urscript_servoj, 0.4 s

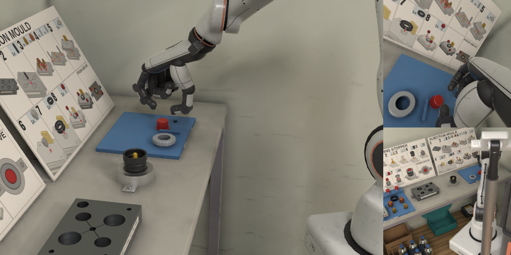R joints 61 9 114 29 29 -60, 405 -476 48, 2 -2 -100, 79 -61 3, 21, tips 24 37 155, 24 97 156, 9 62 105, -14 57 93, -30 55 85. Torso joints 364. Camera 578 710 542, -18 -89 -41, -98 19 2
servoj([1.0719, 0.1621, 1.9856, 0.5028, 0.5032, -1.0414])
rq_move(216)
set_thumb([0.024, 0.037, 0.155])
set_index([0.024, 0.097, 0.156])
set_middle([0.009, 0.062, 0.105])
set_ring([-0.014, 0.057, 0.093])
set_little([-0.030, 0.055, 0.085])
set_torso([0.364])

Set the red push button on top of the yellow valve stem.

servoj([1.0584, 0.1907, 2.0156, 0.5892, 0.4417, -1.0937])
set_thumb([0.024, 0.037, 0.154])
set_index([0.024, 0.096, 0.156])
set_little([-0.029, 0.055, 0.085])
